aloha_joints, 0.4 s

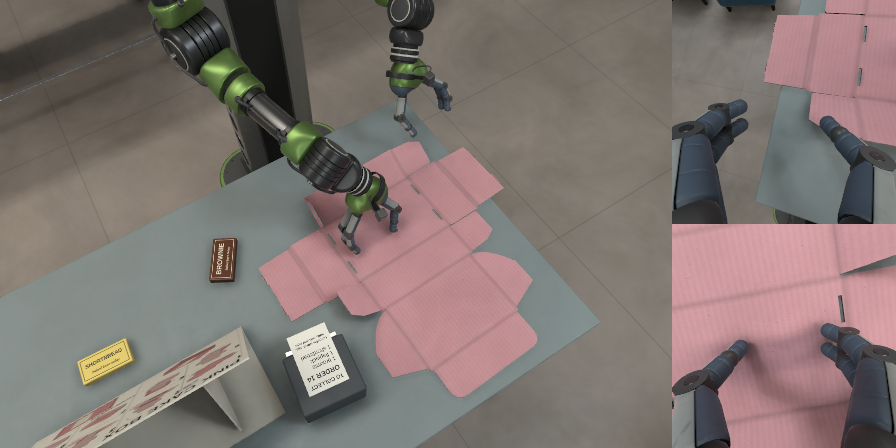R joints -19 10 70 37 -54 87, 567 -16 22, 35 -4 -93, -1 -100 4, 80, tips 0 -49 146, 12 48 147, -12 49 146. L joints 6 -29 115 34 -60 70, 392 227 85, 50 25 -83, 18 -97 -18, 80, tips 0 49 146, 12 -48 146, -12 -48 146. Torso joints 728. Base. Camera 1001 -290 1004, -44 19 -87, 47 88 -4
[0.101, -0.505, 2.006, 0.588, -1.043, 1.222, 0.63, 0.000, 0.049, 0.146, 0.012, -0.048, 0.146, -0.012, -0.048, 0.146, -0.337, 0.174, 1.226, 0.639, -0.949, 1.518, 0.64, 0.000, -0.049, 0.146, 0.012, 0.048, 0.147, -0.012, 0.049, 0.146, 0.728, 0.000, 0.000, 0.000]

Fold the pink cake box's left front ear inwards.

[0.097, -0.561, 1.981, 0.605, -0.968, 1.183, 0.63, 0.000, 0.049, 0.146, 0.012, -0.047, 0.147, -0.012, -0.048, 0.147, -0.338, 0.184, 1.178, 0.651, -0.924, 1.495, 0.64, 0.000, -0.052, 0.146, 0.012, 0.048, 0.147, -0.012, 0.041, 0.147, 0.727, 0.000, 0.000, 0.000]
